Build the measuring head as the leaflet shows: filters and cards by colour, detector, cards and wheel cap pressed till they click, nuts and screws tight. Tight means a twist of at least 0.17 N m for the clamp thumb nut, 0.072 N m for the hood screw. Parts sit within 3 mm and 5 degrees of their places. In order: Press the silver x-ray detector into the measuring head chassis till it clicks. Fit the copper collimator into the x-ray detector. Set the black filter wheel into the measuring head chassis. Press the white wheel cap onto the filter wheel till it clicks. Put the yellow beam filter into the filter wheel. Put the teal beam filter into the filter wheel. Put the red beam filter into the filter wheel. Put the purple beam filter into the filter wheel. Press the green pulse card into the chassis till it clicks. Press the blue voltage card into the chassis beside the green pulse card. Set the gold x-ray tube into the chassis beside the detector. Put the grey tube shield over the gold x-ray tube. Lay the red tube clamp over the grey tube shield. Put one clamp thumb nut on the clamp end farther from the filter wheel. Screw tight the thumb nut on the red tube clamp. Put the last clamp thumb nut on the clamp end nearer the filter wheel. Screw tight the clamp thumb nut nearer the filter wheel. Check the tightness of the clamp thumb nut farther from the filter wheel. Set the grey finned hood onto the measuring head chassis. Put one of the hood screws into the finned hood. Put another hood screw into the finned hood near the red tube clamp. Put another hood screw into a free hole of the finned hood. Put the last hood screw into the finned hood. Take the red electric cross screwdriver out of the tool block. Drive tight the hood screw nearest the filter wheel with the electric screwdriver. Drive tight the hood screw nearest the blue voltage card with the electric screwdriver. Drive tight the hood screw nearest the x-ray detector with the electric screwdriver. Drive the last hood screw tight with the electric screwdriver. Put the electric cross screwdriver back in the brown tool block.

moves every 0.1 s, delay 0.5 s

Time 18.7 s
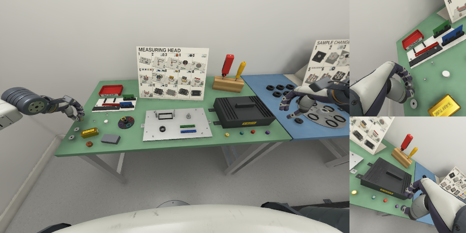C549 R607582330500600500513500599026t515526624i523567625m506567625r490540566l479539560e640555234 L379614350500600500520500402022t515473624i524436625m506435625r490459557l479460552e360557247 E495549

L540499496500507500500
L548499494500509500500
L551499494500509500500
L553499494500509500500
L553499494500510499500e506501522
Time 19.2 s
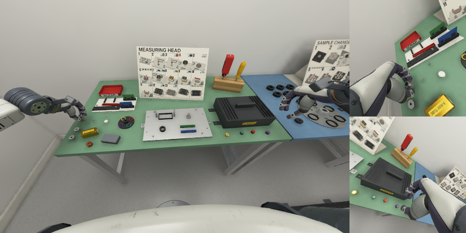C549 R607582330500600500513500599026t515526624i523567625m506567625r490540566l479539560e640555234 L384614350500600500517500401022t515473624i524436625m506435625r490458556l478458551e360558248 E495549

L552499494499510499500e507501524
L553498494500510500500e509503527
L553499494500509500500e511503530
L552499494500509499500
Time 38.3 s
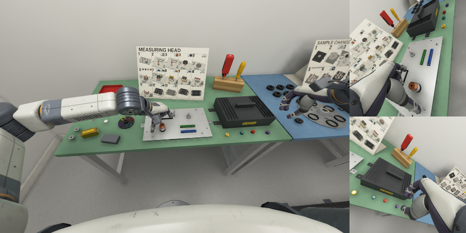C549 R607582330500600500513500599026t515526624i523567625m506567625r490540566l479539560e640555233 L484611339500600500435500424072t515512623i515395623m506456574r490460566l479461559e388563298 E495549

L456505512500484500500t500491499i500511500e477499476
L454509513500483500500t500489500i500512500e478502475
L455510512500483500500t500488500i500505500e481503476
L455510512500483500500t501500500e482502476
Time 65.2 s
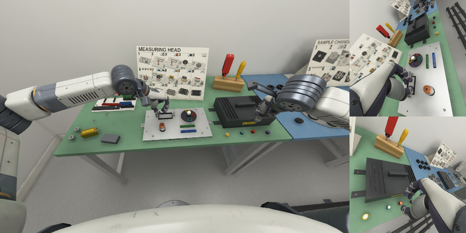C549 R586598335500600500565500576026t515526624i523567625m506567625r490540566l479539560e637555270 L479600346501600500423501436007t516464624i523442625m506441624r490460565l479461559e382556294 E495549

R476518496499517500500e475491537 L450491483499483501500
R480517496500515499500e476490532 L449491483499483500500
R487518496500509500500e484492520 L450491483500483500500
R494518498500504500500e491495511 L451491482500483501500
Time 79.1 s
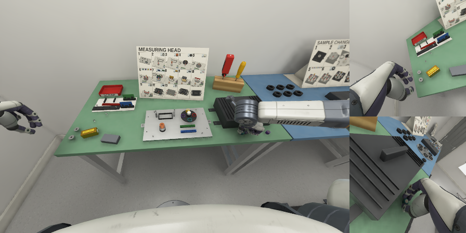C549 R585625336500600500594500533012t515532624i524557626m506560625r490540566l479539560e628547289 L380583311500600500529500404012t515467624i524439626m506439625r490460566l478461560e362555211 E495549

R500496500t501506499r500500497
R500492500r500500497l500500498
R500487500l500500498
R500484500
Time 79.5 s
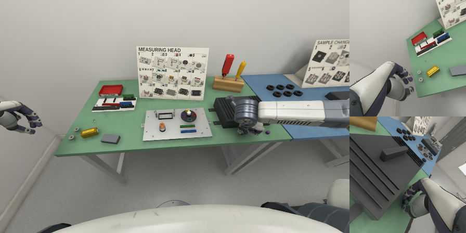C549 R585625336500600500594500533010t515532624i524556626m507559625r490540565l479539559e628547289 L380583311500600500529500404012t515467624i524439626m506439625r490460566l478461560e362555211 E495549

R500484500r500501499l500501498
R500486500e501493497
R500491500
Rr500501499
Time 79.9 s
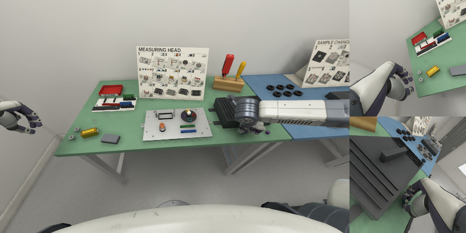C549 R585623335500600500594500533010t515533624i524556626m507559625r490540561l479540556e629546288 L380583311500600500529500404012t515467624i524439626m506439625r490460566l478461560e362555211 E495549

hold
hold
R500492500
R498483500
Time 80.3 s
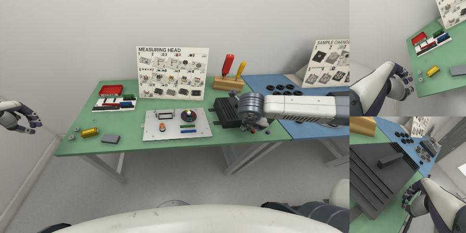C549 R586616336500600500594500533010t515533624i524556626m507559625r490541560l478540554e629544286 L380583311500600500529500404012t515467624i524439626m506439625r490460566l478461560e362555211 E495549

R491473502
R483470505
R468479509e479482527
R456492512e467482540
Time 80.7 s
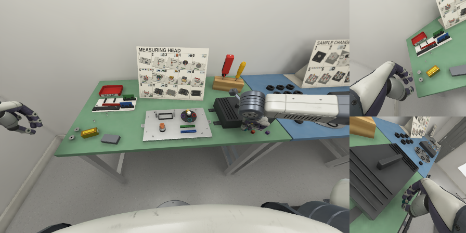C549 R586615335500600500594500533010t515533624i524556626m507559625r490542559l478540553e629544286 L380583311500600500529500404012t515467624i524439626m506439625r490460566l478461560e362555210 E495549

R451499514e459487544
R450503514e457492542
R450504513e456496538
R450504512e453491533
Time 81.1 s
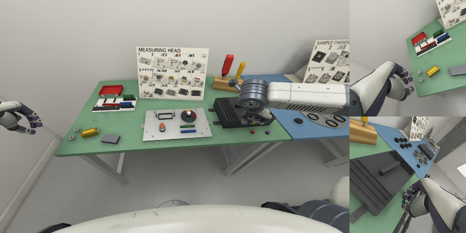C549 R578604338500600500594500533010t515533624i524556626m507559625r490542559l478540553e625538291 L380583311500600500529500404012t515467624i524439626m506439625r490460566l478461560e362555211 E495549

R450505513e449488529
R450504514e450493525
R450504513e452500522
R451505513
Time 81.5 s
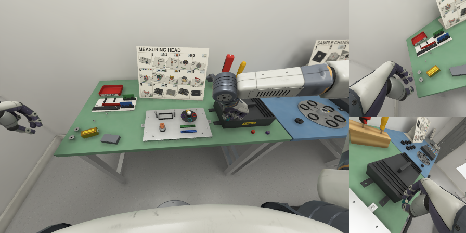C549 R556605343500600500595500533010t515533624i524556626m507559625r490542559l478540553e607534309 L380583311500600500529500404012t515467624i524439626m506439625r490460566l478461560e362555211 E495549

R458510511500499500500
R466516509
R480519506
R493518502
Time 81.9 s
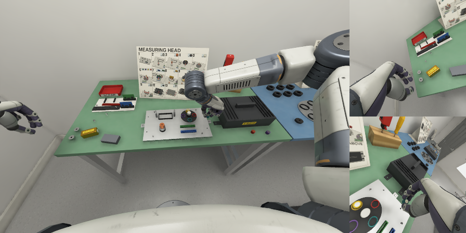C549 R535607349500600500595500533010t515533624i524556626m507559625r490542559l478540553e585531321 L380583311500600500529500404012t515467624i524439626m506439625r490460566l478461560e362555211 E495549

R500512500
hold
hold
hold
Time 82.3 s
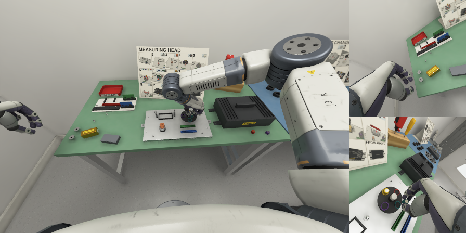C549 R520613353501600500594499533010t515533624i524556626m507559625r490542559l478540553e570536326 L380583311500600500529500404012t515467624i524439626m506439625r490460566l478461560e362555211 E495549

R500503500500500501500
R500505500
R500506500
R500505501
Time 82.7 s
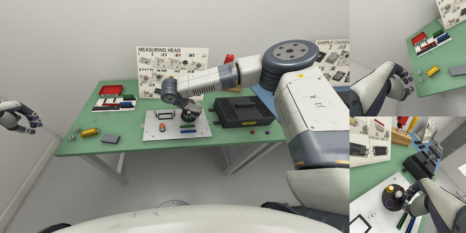C549 R520616353500600500594500533010t515533624i524556626m507559625r490542559l478540553e570538326 L380583311500600500529500404012t515467624i524439626m506439625r490460566l478461560e362555211 E495549

R500504500
R500504500
hold
hold
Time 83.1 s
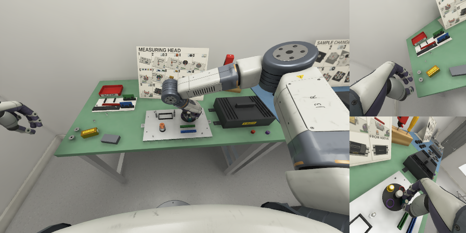C549 R520617353500600500594500533010t515533624i524556626m507559625r490542559l478540553e570539327 L380583311500600500529500404012t515467624i524439626m506439625r490460566l478461560e362555211 E495549

hold
R500500500
R500499500t500505499i499498500
Rt500502500i500499500m500499500
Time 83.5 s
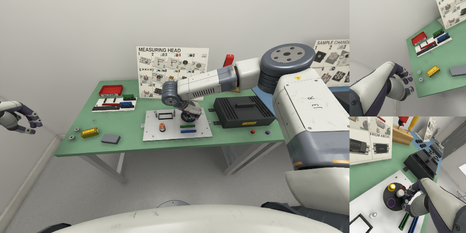C549 R520619353500600500594500533010t515533624i524556625m507559625r490542559l478540553e570540327 L380583311500600500529500404012t515467624i524439626m506439625r490460566l478461560e362555211 E495549

Rt500499500i500501500m500501500
Rt500497500i500503500m500503500
Rt500495500i500505500m500505500
Rt500493500i500511500m500508500r500500502l500499502
Rt500496500i500509500m500505500r500500503l500499504
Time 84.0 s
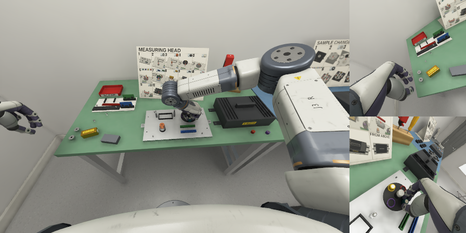C549 R520619353500600500594500533011t515532625i525556626m507560625r490542559l478540553e570540327 L380583311500600500529500404012t515467624i524439626m506439625r490460566l478461560e362555211 E495549

Rr500500504
Ri499501500l501500504
Rr500500502l500500502
Rr500500502
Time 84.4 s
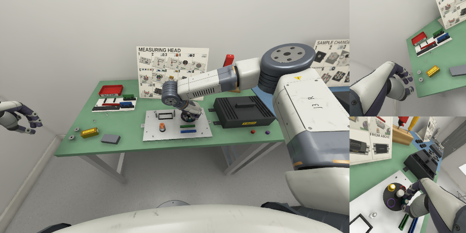C549 R520619353500600500594500533021t515528625i524562626m507565625r490542559l478540554e570540327 L380583311500600500529500404012t515467624i524439626m506439625r490460566l478461560e362555211 E495549

Rl500500501
Rr500499501
Rr500499501
hold
hold
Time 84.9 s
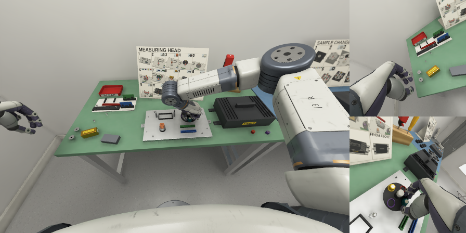C549 R520619353500600500594500533027t515526625i524567626m507567625r490541565l478539559e570540327 L380583311500600500529500404012t515467624i524439626m506439625r490460566l478461560e362555211 E495549

R500492500e500491498
R502482500
R509472498
R519469496e519475490
R534477493e529471485
R546489491e540481482
R552496489e546493480
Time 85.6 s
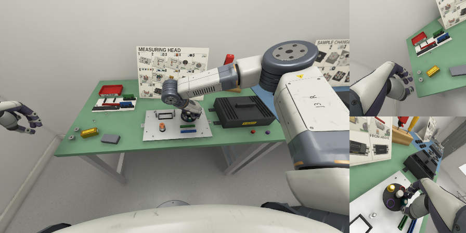C549 R521613353500600500594500533027t515526625i524567626m507567625r490540566l478539560e570536326 L380583311500600500529500404012t515467624i524439626m506439625r490460566l478461560e362555211 E495549

R554499490e548498477
R552499490e546500475
R552500489e547503471
R552500489e547511468
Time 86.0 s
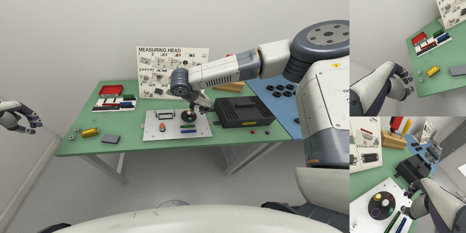C549 R533606350499600500594501533027t515526625i524567626m507567625r490540566l478539560e583527320 L380583311500600500529500404012t515467624i524439626m506439625r490460566l478461560e362555211 E495549

R553500490
R552499490
R552499490
R552500490e536515455
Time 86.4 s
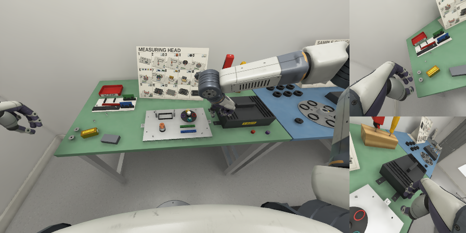C549 R556605346499600500594501533027t515526625i524567626m507567625r490540566l478539560e604527309 L380583311500600500529500404012t515467624i524439626m506439625r490460566l478461560e362555211 E495549

R551501489
R544508491500500499500e525526461
R536516493e518528469
R521520496e509520484
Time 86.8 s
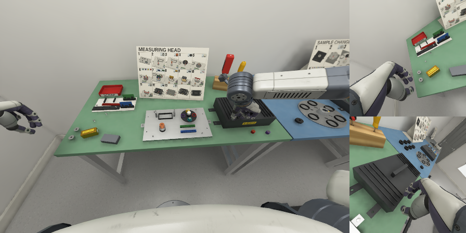C549 R582605341499600500594501533027t515526625i524567626m507567625r490540566l478539560e623533292 L380583311500600500529500404012t515467624i524439626m506439625r490460566l478461560e362555211 E495549

R508518499e502512497
R501511500e500505501
hold
R499500500
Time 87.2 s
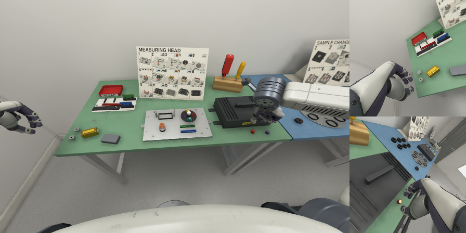C549 R599609337499600500594501533027t515526625i524567626m507567625r490540566l478539560e635543275 L380582311500600500529500404012t515467624i524439626m506439625r490460566l478461560e362555211 E495549

hold
R500502500
R501506500
R501512499
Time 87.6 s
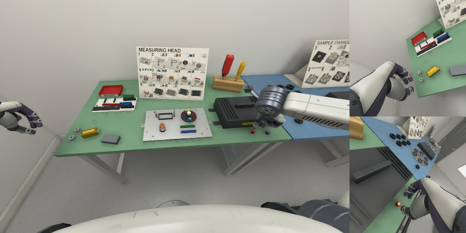C549 R600613337500600500594500533027t515526625i523567626m507567625r490540566l478539560e636547273 L380583311500600500529500404012t515467624i524439626m506439625r490460566l478461560e362555211 E495549

R500516499
R500518500e499508504
R500517501
R500515500
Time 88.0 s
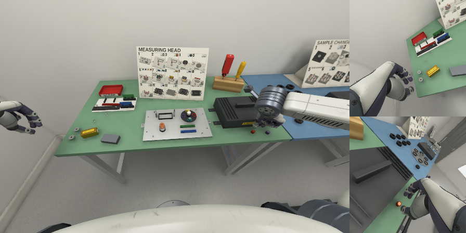C549 R600614337500600500594500533027t515526625i524567626m507567625r490540566l478539560e635547273 L380583311500600500529500404012t515467624i524439626m506439625r490460566l478461560e362555211 E495549

R500511500
R500508500
hold
hold
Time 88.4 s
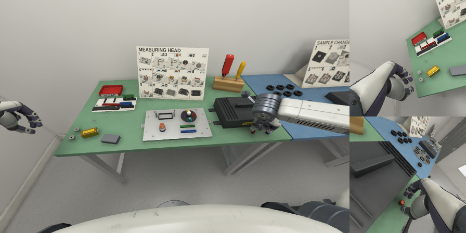C549 R600622337500600500594500533027t515526625i523567626m507567625r490540566l478539560e635550275 L380583311500600500529500404012t515467624i524439626m506439625r490460566l478461560e362555211 E495549

Rt500506500i500493500m500495500
hold
Rt500506500i500493500m500495500
Rt500505500i500493500m500495500
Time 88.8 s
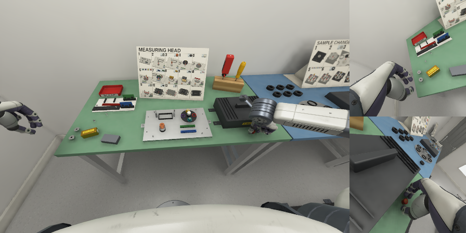C549 R600625337500600500594500533027t515526625i523567626m507567625r490540566l478539560e635550276 L380583311500600500529500404012t515467624i524439626m506439625r490460566l478461560e362555211 E495549

Rt500505500i500493500m500495500
Rt500501500i500498499m500495500
Rt501504499i500496499m500499500
Rt501509497i499494498m499498498r500500499l500500499
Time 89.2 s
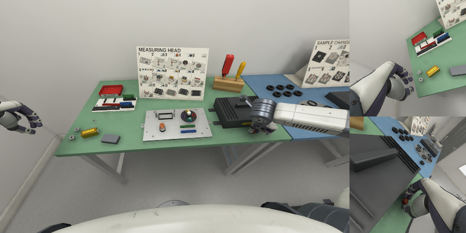C549 R600625337500600500594500533014t515532625i524560626m507562625r490540566l478539560e635550276 L380583311500600500529500404012t515467624i524439626m506439625r490460566l478461560e362555211 E495549

R500500500t501509498i499495499m499499499r500500497l501500497
R500497500t501507498
R500492500m500498499r500500497l500500497
R500487500t501506499i499495498
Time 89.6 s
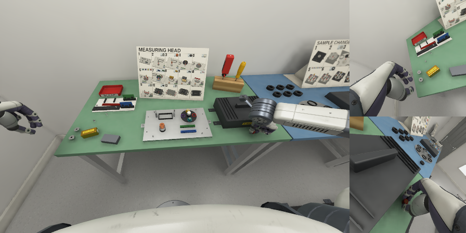C549 R600625337500600500594500533011t515532625i524557626m507559626r490540566l478539560e635550276 L380583311500600500529500404012t515467624i524439626m506439625r490460566l478461560e362555211 E495549

R500484500r499501498l500501499
R500484500
R500486500
R500491500
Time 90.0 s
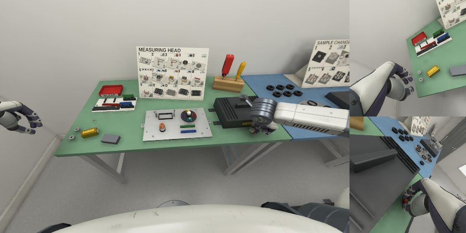C549 R600623337500600500594500533010t514534625i524557627m506559625r491540562l479539556e635550275 L380583311500600500529500404012t515467624i524439626m506439625r490460566l478461560e362555211 E495549

Rt502507498l500500499
hold
Rr500500499
R500499500i498495498
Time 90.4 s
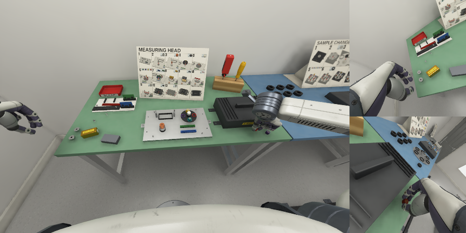C549 R600617337500600500594500533010t514533625i525556626m506559625r490541561l479540555e636549274 L380583311500600500529500404012t515467624i524439626m506439625r490460566l478461560e362555211 E495549

R500492500t502507498m500497499
R498483500
R491474503500498500500l501500499
R482470506500495500500m500498499r500501499
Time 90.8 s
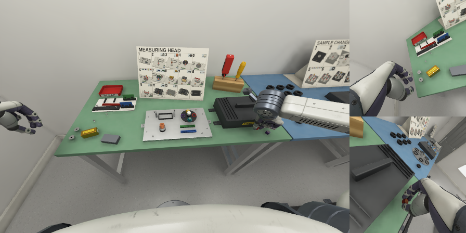C549 R600616337500600500594500533010t514533625i525557626m506559625r490541560l478540555e636549273 L380583311500600500529500404012t515467624i524439626m506439625r490460566l478461560e362555211 E495549

R468479511500490500500e489484522
R457491514500486500500e483483532
R451497516500485500500e477483538
R450500517500485500500
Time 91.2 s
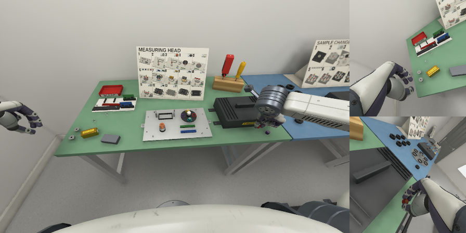C549 R598608338500600500594500535010t514533625i524557626m506559625r490541560l478540554e635548274 L380583311500600500529500404012t515467624i524439626m506439625r490460566l478461560e362555211 E495549

R451501517500485500500
R451501516500484500500
R451501516500485501500
R451501516500485501500e469492530
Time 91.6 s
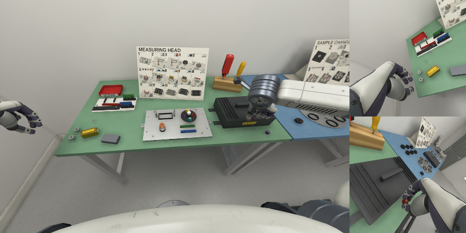C549 R579604344500600500585500553010t514533625i524557626m506559625r490542559l479540554e629541286 L380583311500600500529500404012t515467624i524439626m506439625r490460566l478461560e362555211 E495549

R450501516500485500500e469491528
R451501516500485500500e467495526
R451502516500485501500e469498523
R453504516500485501500e469500521
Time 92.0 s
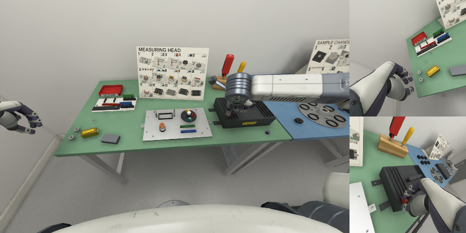C549 R561604350500600500572500569010t514533625i524557626m506559625r490542559l479540554e617538301 L380583311500600500529500404012t515467624i524439626m506439625r490460566l478461560e362555211 E495549

R462513513501488500500
R474522509501492500500
R487525504500496501500
R496521501500498501500
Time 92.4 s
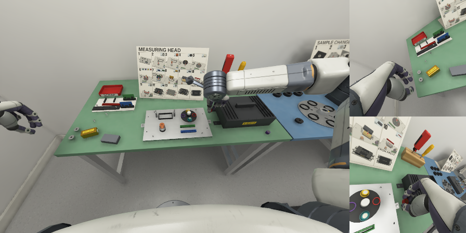C549 R537605358500600499553500585010t514533625i524557626m506559625r490542559l479540554e602535313 L380583311500600500529500404012t515467624i524439626m506439625r490460566l478461560e362555211 E495549

R501511500
hold
R500500500
hold
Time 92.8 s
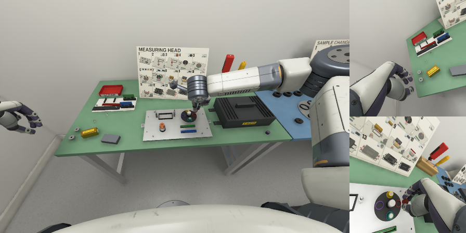C549 R527613361500600499544500590010t514533625i524557626m506559625r490542559l479540554e593539319 L380583311500600500529500404012t515467624i524439626m506439625r490460566l478461560e362555211 E495549

R500501500
R501503499
R501506499
R500506500
R500505500
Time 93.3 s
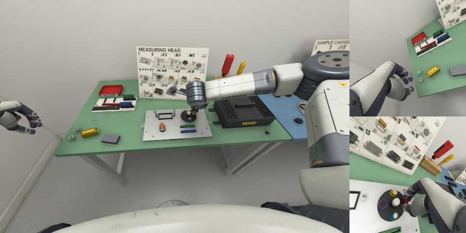C549 R527616361500600500543500590010t514533625i524557626m506559625r490542559l479540554e593541320 L380583311500600500529500404012t515467624i524439626m506439625r490460566l478461560e362555211 E495549

R500505500
R500504500
R500503500e497499501
Re499496500
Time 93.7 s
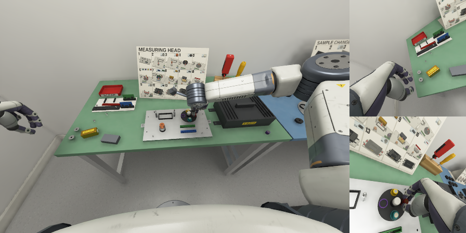C549 R527617361500600500543500590010t514533625i524557626m506559625r490542559l479540554e593542320 L380583311500600500529500404012t515467624i524439626m506439625r490460566l478461560e362555211 E495549

hold
hold
R500500500
Rt502506498i500496499
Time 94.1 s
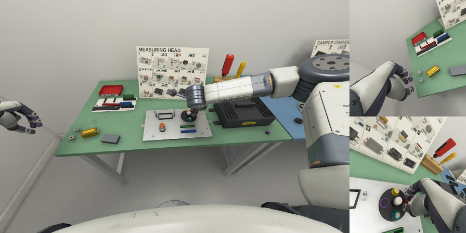C549 R527619361500600500543500590010t514533625i524557626m506559625r490542559l479540554e592543320 L380583311500600500529500404012t515467624i524439626m506439625r490460566l478461560e362555211 E495549

Rt501502500i500499500m500499500
Rt500499500i500501500m500501500
Rt500497500i499503500m500503500
R500500500t500495500i500505500m500505500
Rt500492500i500511499m500509500r500499503l500500502
